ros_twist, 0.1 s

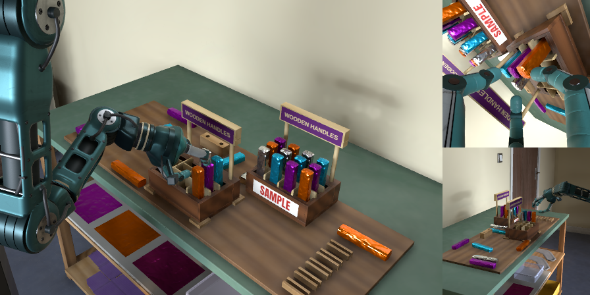R 369 177 189, 62 34 -71, -71 63 -31, 47, tips 0 -32 152, 27 16 152, -27 16 152. Base. Camera 182 -732 834, 23 81 -55, 97 -26 2

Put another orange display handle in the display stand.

twist: {linear: {x: 0.082, y: -0.020, z: 0.074}, angular: {x: 0.87, y: 0.05, z: -0.74}}
gripper: {position: 0.063}
thumb: {thumb_x: 0.000, thumb_y: 0.000, thumb_z: 0.000}
index: {index_x: 0.000, index_y: 0.000, index_z: 0.000}
middle: {middle_x: 0.000, middle_y: 0.000, middle_z: 0.000}
cmd_vel: {linear: {x: 0.000, y: 0.000}, angular: {z: 0.00}}
